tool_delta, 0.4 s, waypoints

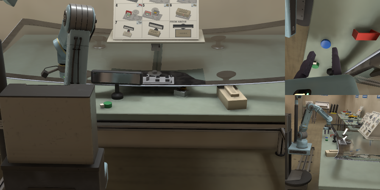R -325 714 1817, -1 100 -1, -58 0 81, 47. Base. Camera 1632, -1 38 93, 100 1 0

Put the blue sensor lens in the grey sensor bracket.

R501512506499496496500 B500500500
